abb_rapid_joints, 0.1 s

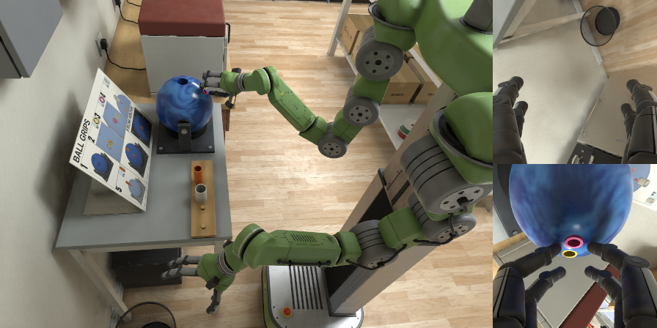R joints 21 -5 4 127 147 78 130, 534 -421 214, 74 -47 -48, 65 32 69, 32, tips 18 -24 146, 18 24 147, -18 21 146, -18 -21 146. L joints 8 -29 53 85 154 88 124, 540 259 90, 57 8 -82, -77 41 -49, 126, tips 18 74 147, 18 -74 147, -18 -74 147, -18 74 147. Torso joints 813. Camera 475 542 933, -8 -64 -77, -100 2 9
T_ROB_R: MoveAbsJ [21.4,-5.0,4.4,127.0,147.4,77.7,129.9], vmax, fine, tool0;
T_ROB_R: g_MoveTo 31.8;
T_ROB_R: Set_thumb [18.0,-24.2,146.4];
T_ROB_R: Set_index [18.4,23.6,146.8];
T_ROB_R: Set_middle [-18.4,20.8,145.6];
T_ROB_R: Set_ring [-18.4,-20.7,145.7];
T_ROB_L: MoveAbsJ [7.7,-29.5,53.2,84.9,154.4,87.6,124.0], vmax, fine, tool0;
T_ROB_L: g_MoveTo 126.1;
T_ROB_L: Set_thumb [18.4,74.0,146.6];
T_ROB_L: Set_index [18.4,-74.0,146.6];
T_ROB_L: Set_middle [-18.4,-74.0,146.6];
T_ROB_L: Set_ring [-18.4,74.1,146.5];
Set_torso [812.9];

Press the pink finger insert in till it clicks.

T_ROB_R: MoveAbsJ [21.3,-5.1,4.4,127.1,147.3,77.8,129.9], vmax, fine, tool0;
T_ROB_R: g_MoveTo 32.2;
T_ROB_R: Set_thumb [18.0,-23.8,146.3];
T_ROB_R: Set_index [18.4,23.9,146.8];
T_ROB_R: Set_middle [-18.4,23.8,146.6];
T_ROB_R: Set_ring [-18.4,-23.1,146.0];
